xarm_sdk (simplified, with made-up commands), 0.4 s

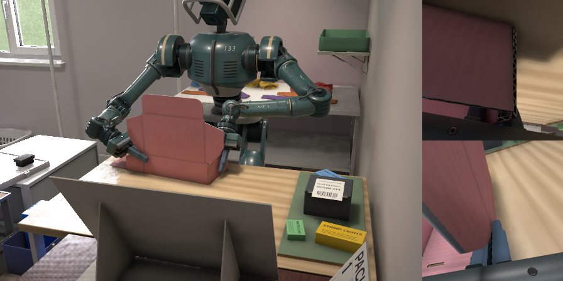R 541 -123 60, 9 91 -40, 99 -11 -1, 2. L 498 118 32, 61 -6 -79, 13 99 2, 15. Base. Camera 1736 482 594, -90 -28 -34, -29 96 -2
right.set_servo_cartesian([540.7, -123.1, 60.2, -178.9, -66.2, 82.9])
right.set_gripper_position(18)
left.set_servo_cartesian([497.8, 118.0, 31.8, 178.4, 37.8, 171.7])
left.set_gripper_position(113)
base.move(0.0, 0.0, 0.0)

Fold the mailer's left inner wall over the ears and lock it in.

right.set_servo_cartesian([540.5, -125.1, 59.8, -179.5, -66.2, 84.1])
right.set_gripper_position(1)
left.set_servo_cartesian([498.2, 118.4, 12.7, 177.9, 37.8, 171.4])
left.set_gripper_position(112)
